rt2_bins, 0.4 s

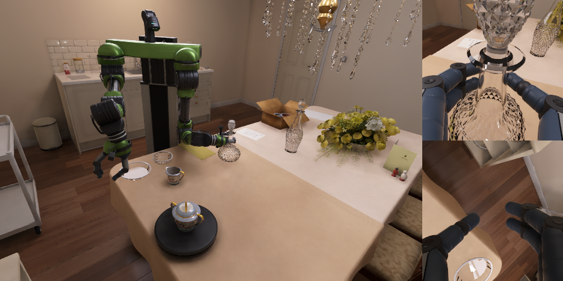R 737 71 243, 20 -36 -91, 24 -88 40, 32, tips 0 -25 146, 12 24 146, -12 24 147. L 164 503 164, -84 49 -21, 50 86 0, 30, tips 0 25 144, 12 -21 146, -12 -23 146. Camera 1352 495 735, -89 -8 -45, -11 99 5

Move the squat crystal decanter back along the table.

0 128 128 128 128 128 128 189 128 128 128 128 128 128 128 128 128 135 122 128 129 128 124 225 128 128 128 128 128 128 128 128 128
